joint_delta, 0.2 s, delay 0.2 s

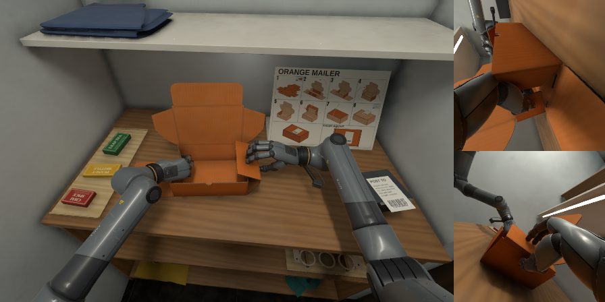R joints 22 23 -2 78 111 -81 -82, 569 -95 84, 10 79 -61, 2 61 79, 44, tips 17 19 123, 26 79 125, 6 81 124, -16 83 121. L joints 2 29 -20 112 41 -38 -81, 602 157 41, 83 6 -55, -8 100 -1, 0, tips 15 -37 124, 24 -53 125, 6 -52 124, -13 -51 121. Torso joints 641. Base. Head 0 46. Camera 128 -1 597, 70 0 -72, 0 -100 0

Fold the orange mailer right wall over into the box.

R503499499495498500499511t500492501i500505500m500500500r500500500 L498499496488505520484500t501488496i499509497m500502499r500501499 B500500500
